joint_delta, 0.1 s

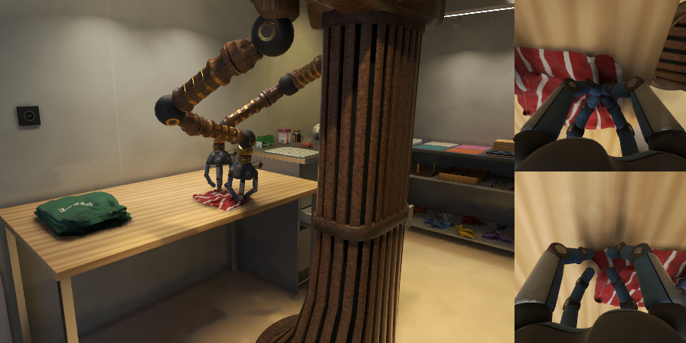R joints 18 75 -118 71 83 -59 -78, 725 -65 841, 0 0 -100, -72 70 0, 42, tips 0 -30 179, 31 0 179, 0 31 179, -30 0 179. L joints 26 62 -119 105 45 -74 140, 509 -12 825, 14 0 -99, -69 -71 -10, 5, tips 0 13 173, 9 3 171, 0 -12 173, -15 0 174. Torso joints 500. Base. Camera -684 1084 1319, 69 -69 -22, -71 -70 0

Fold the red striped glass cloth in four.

R498503509502511487496504t500498500i500500500m500502499r498500500 L500500500499500500500495t500482487i472497478m500530476r533500475 B500500500
